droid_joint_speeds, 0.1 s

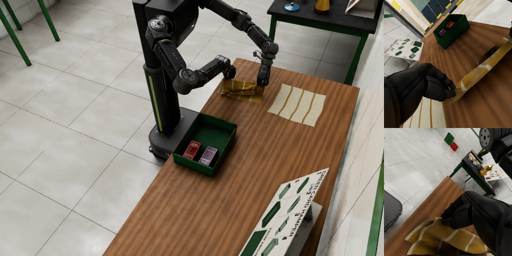R joints 67 38 -99 117 68 -42 -9, 361 -4 885, 1 0 -100, 1 100 0, 0, tips 11 31 105, 18 41 105, 4 42 106, -11 38 102, -23 40 91. L joints 56 19 -63 68 82 -64 -50, 556 10 887, 0 0 -100, -8 100 0, 0, tips 13 -30 105, 20 -42 105, 3 -42 105, -11 -38 102, -23 -40 92. Torso joints 781. Base. Camera 902 -1317 2075, -35 56 -75, 89 46 -7

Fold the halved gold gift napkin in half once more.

[0.16, 0.14, 0.11, 0.21, 0.16, -0.14, 0.04, 1.00, 0.000, 0.000, 0.000, 0.000, 0.000, 0.000, 0.000, 0.000, 0.000, 0.000, 0.000, 0.000, 0.000, 0.000, 0.000, 0.16, -0.10, -0.01, 0.05, -0.01, -0.16, 0.14, 1.00, 0.000, 0.000, 0.000, 0.000, 0.000, 0.000, 0.000, 0.000, 0.000, 0.000, 0.000, 0.000, 0.000, 0.000, 0.000, 0.000, 0.000, 0.000, 0.00]
